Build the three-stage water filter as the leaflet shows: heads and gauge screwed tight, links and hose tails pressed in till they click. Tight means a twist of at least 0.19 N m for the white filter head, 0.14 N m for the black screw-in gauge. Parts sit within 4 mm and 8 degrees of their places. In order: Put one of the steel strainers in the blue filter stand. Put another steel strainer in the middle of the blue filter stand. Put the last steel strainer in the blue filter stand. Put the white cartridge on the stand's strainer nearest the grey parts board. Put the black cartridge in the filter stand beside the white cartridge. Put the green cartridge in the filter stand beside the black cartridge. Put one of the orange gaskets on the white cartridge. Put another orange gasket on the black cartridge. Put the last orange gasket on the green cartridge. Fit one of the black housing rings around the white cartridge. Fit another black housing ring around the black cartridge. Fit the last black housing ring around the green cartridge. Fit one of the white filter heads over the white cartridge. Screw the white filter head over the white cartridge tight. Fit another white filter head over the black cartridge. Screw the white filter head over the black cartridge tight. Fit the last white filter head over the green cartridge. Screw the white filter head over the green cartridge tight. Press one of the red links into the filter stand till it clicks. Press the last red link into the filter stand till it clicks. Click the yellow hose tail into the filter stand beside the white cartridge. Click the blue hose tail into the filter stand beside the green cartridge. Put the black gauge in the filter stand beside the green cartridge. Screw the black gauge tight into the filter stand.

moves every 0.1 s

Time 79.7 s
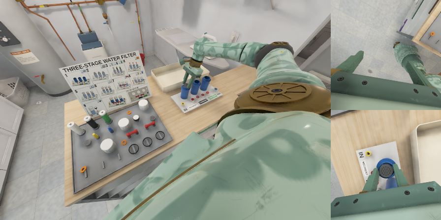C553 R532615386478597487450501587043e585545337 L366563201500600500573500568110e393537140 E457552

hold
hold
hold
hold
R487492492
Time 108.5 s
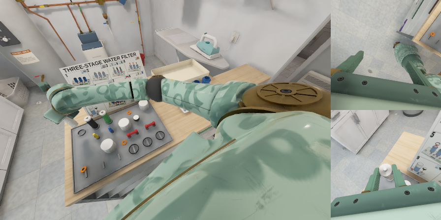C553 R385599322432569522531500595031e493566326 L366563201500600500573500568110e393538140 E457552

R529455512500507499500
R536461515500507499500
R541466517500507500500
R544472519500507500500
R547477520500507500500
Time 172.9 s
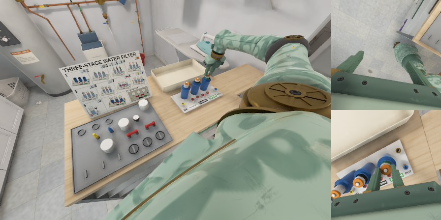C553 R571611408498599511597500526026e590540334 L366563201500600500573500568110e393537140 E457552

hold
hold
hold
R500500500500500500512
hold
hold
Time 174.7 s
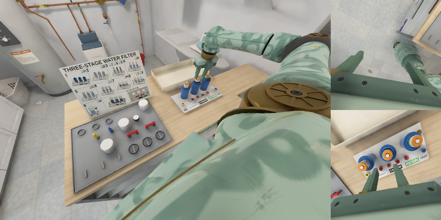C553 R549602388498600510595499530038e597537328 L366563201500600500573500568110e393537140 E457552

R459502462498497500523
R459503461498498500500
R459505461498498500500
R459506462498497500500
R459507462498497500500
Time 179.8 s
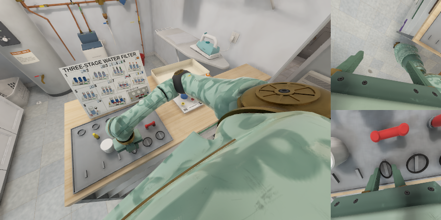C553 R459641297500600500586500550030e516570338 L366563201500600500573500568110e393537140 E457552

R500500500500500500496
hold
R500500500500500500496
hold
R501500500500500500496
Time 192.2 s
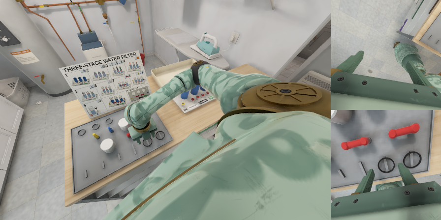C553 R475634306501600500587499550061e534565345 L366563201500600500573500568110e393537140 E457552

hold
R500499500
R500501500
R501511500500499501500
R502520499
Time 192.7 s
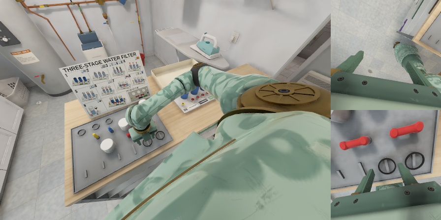C553 R475637306500600500586500550061e534566344 L366563201500600500573500568110e393537140 E457552

R502518499
R501510499
R500504500
hold
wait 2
R501499500
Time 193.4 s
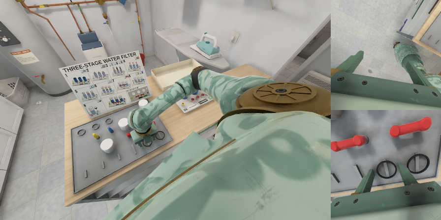C553 R475641305500600500586500551061e534569343 L366563201500600500573500568110e393537140 E457552

R501498500499500500496
hold
R500499500500500500496
R500500500500500500496
R500500500500500500496
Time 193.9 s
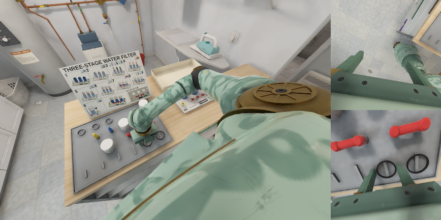C553 R475641306500600499586501551051e535569343 L366563201500600500573500568110e393537140 E457552

R500500500500500500496
R500499500500500500496
R500499500500500500496
R500500500500500500496
R500500499500500500496
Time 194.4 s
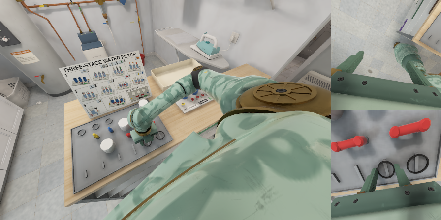C553 R475641306500600499586501551041e535569343 L366563201500600500573500568110e393537140 E457552

R501500499500500500496
R501500500500500500496
R500500500500500500496
R500500500500500500496
R500499500500500500496
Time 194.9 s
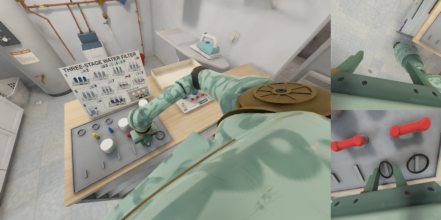C553 R475641305500600499586501551032e535569343 L366563201500600500573500568110e393537140 E457552

R500499500500500500496
R500500500500500500496
R501500500500500500496
R501500500500500500496
R500500500500500500496
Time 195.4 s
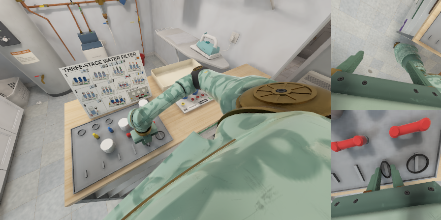C553 R475641306500600499586501551023e535569343 L366563201500600500573500568110e393537140 E457552

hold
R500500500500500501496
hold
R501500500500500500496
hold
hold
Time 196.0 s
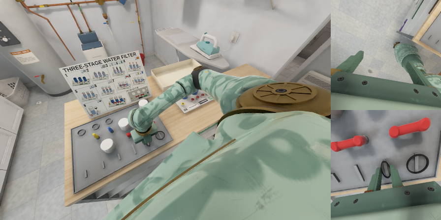C553 R475641306499600499586501551022e535569343 L366563201500600500573500568110e393537140 E457552

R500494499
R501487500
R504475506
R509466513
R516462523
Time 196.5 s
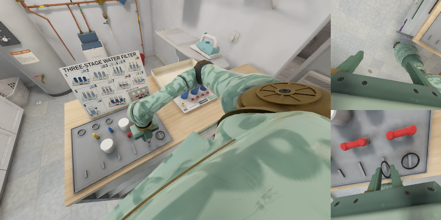C553 R477632308499600499586501551022e538563346 L366563201500600500573500568110e393537140 E457552

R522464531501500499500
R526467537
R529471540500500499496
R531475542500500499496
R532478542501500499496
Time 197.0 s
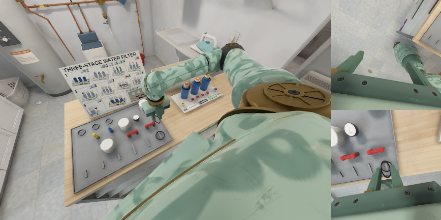C553 R490615326499600499586501550023e559549347 L366563201500600500573500568110e393537140 E457552

R532480543
R533482543
R533483543500500500506
R534484544
R535486544501501499500
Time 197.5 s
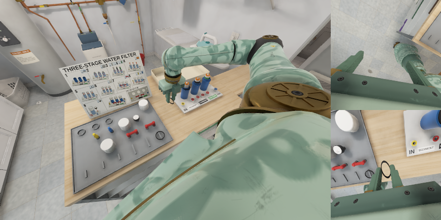C553 R508605349499600499586502550022e580542341 L366563201500600500573500568110e393537140 E457552

R535488543
R535489543
R535490543
R536492543
R537494542
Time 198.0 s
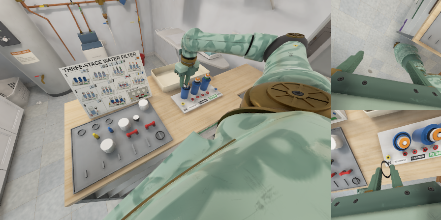C553 R527600371499600499587501550022e589539335 L366563201500600500573500568110e393537140 E457552

R537497542
R538500542
R538504541
R536509539
R528517530
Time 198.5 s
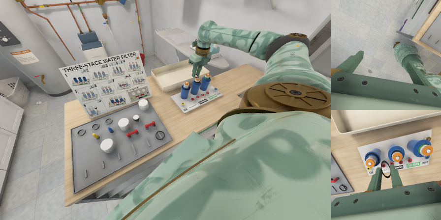C553 R545600391499600499587502550022e589539335 L366563201500600500573500568110e393537140 E457552

R519521520
R509515510
R502506503
hold
hold
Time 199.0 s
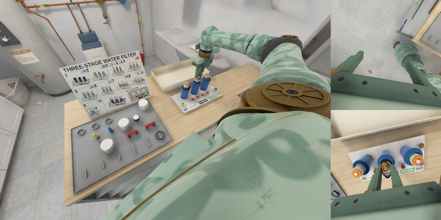C553 R552606398500600500587501550022e587541336 L366563201500600500573500568110e393537140 E457552

hold
hold
R495502496500500499509
R491504493
R493508494
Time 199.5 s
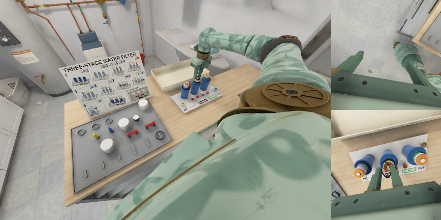C553 R549608397501600500587500550023e587541336 L366563201500600500573500568110e393537140 E457552

R498510497
R501507499499500500509
R501503500
R500499500
R501495501
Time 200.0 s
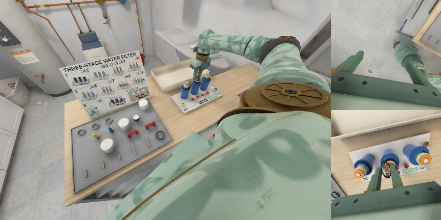C553 R549609396501600499587500550023e586542336 L366563201500600500573500568110e393537140 E457552

R509494506
R516497509
R513503507
R505508503
R501507500
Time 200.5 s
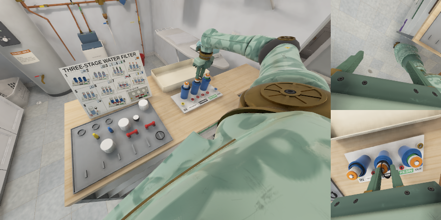C553 R554609399500600499587500550024e586542337 L366563201500600500573500568110e393537140 E457552

R500503499
R501499500
R500494500
R496492497
R492494495
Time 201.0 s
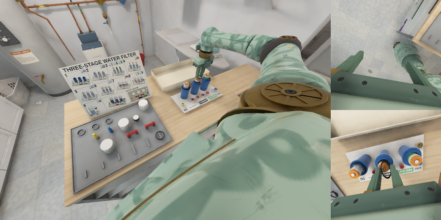C553 R553607398501600499587500550023e587541336 L366563201500600500573500568110e393537140 E457552

R494497496
hold
hold
hold
R500506500
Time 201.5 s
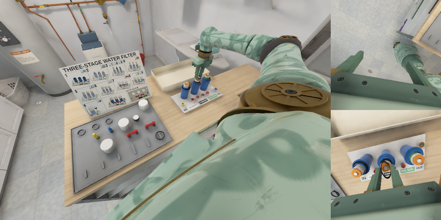C553 R552607398501600499587500550023e587541336 L366563201500600500573500568110e393537140 E457552

R501512501
R501510501
hold
R500500499501500501509
R500500499500500501509
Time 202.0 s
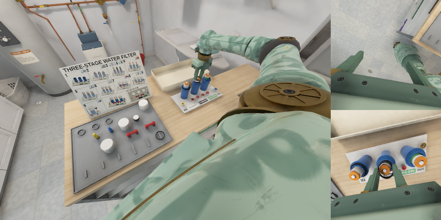C553 R552610398500600500587500550035e586542336 L366563201500600500573500568110e393537140 E457552

R500500500500500500509
R500500500500500500509
R500500500500500500509
R500500499500500500509
R500499500500500500509
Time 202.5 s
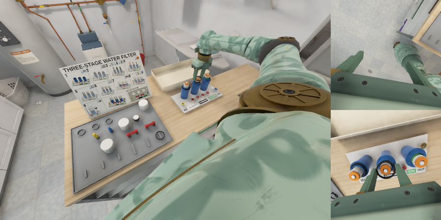C553 R552610398500600499587500550047e586542336 L366563201500600500573500568110e393537140 E457552

R501499500500500500509
hold
R500501499500500499506
R500505499501500498500
R500509500501500497500
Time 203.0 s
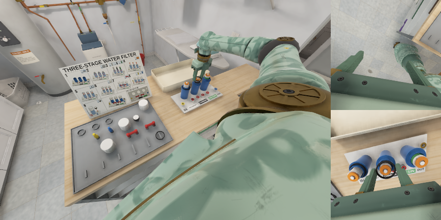C553 R552612398502600500587498550049e586542336 L366563201500600500573500568110e393537140 E457552

R500511500501500497506
R500510500e498499501
R501508499500500500500
R501506500
hold
